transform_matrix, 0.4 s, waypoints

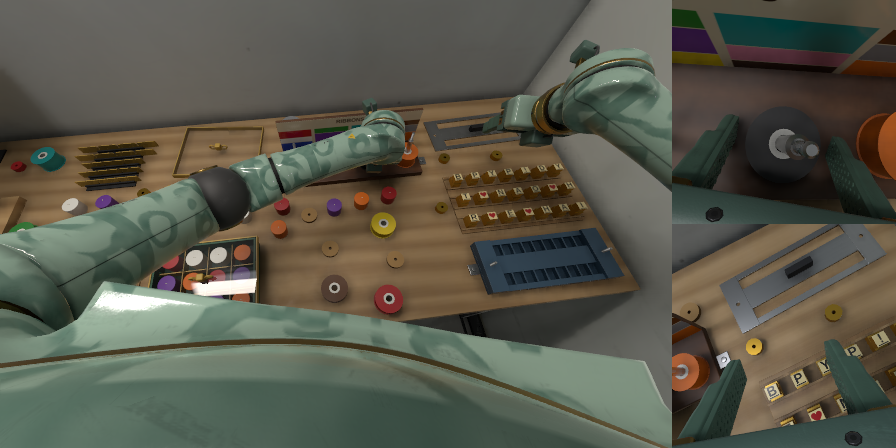R 563 -273 176, 57 1 -82, 1 -100 0, 65. L 571 -16 33, 50 4 -86, 9 -100 0, 72. Base. Camera 122 8 568, 43 6 -90, 14 -99 0
right matrix: 0.823 0.010 0.568 0.563 0.007 -1.000 0.007 -0.273 0.568 -0.002 -0.823 0.176; gripper: 0.065
left matrix: 0.861 0.087 0.500 0.571 0.077 -0.996 0.041 -0.016 0.502 0.003 -0.865 0.033; gripper: 0.072
base: 0.000 0.000 0.000

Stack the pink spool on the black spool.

left matrix: 0.861 0.087 0.501 0.572 0.077 -0.996 0.041 -0.016 0.502 0.003 -0.865 0.048
